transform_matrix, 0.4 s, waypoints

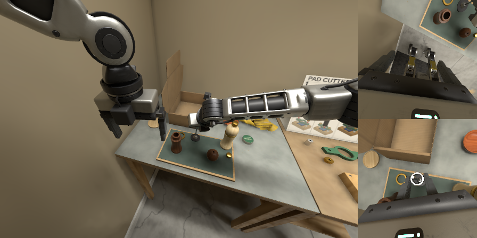R 518 -54 117, 55 10 -83, 18 -98 0, 33. L 320 121 268, 0 0 -100, 0 -100 0, 110. Base. Camera 123 6 508, 74 5 -67, 7 -100 0
right matrix: 0.816 0.176 0.551 0.518 0.146 -0.984 0.098 -0.054 0.559 0.000 -0.829 0.117; gripper: 0.033
left matrix: 1.000 0.000 0.001 0.320 0.000 -1.000 0.000 0.121 0.001 0.000 -1.000 0.268; gripper: 0.110
base: 0.000 0.000 0.000

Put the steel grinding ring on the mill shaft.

right matrix: 0.815 0.176 0.551 0.517 0.145 -0.984 0.099 -0.054 0.560 -0.001 -0.828 0.059; gripper: 0.023
left matrix: 1.000 0.000 0.001 0.319 0.000 -1.000 0.000 0.121 0.001 0.000 -1.000 0.268
